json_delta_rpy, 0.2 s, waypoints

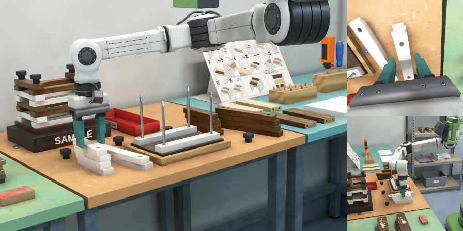R 767 294 874, 0 0 -100, -6 100 0, 48. Base. Camera -577 856 1280, 83 -50 -23, -52 -85 -3

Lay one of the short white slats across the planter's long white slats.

{"arm": {"position": {"x": -0.8, "y": 0.2, "z": -7.4}, "rotation": {"roll": 0.0, "pitch": -0.1, "yaw": 0.0}}}
